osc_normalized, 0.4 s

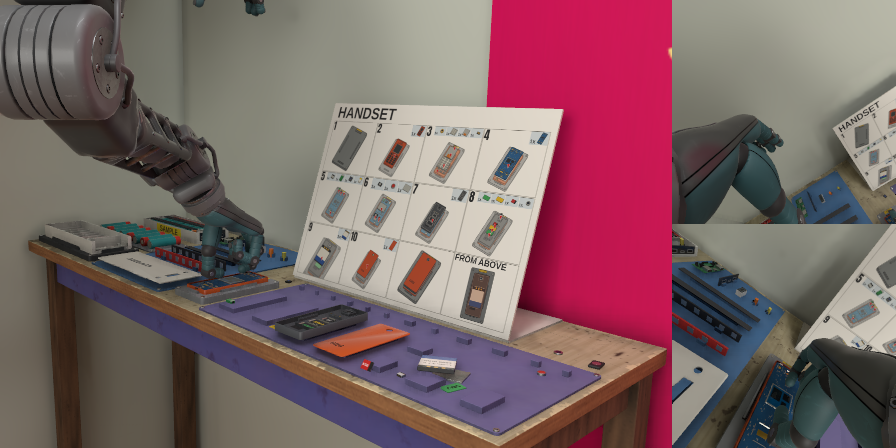R 260 -133 17, 0 2 -100, 100 -1 0, 16, tips 17 25 107, 18 68 107, 7 44 65, -10 41 57. L 340 -21 445, 0 0 -100, -100 0 0, 96, tips 15 12 123, 21 -106 124, 4 -106 125, -13 -107 122. Base. Camera -343 -997 296, 68 71 -18, 73 -69 2

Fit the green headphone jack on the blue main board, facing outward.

[-0.001, 0.000, 0.046, 0.000, 0.000, 0.000, 0.67, 0.000, 0.000, 0.000, 0.000, 0.000, 0.000, 0.000, -0.002, 0.040, 0.000, -0.007, 0.033, 0.000, 0.000, 0.000, 0.000, 0.000, 0.000, -1.00, 0.000, 0.000, 0.000, 0.000, 0.000, 0.000, 0.000, 0.000, 0.000, 0.000, 0.000, 0.000, 0.000, 0.000, 0.000]
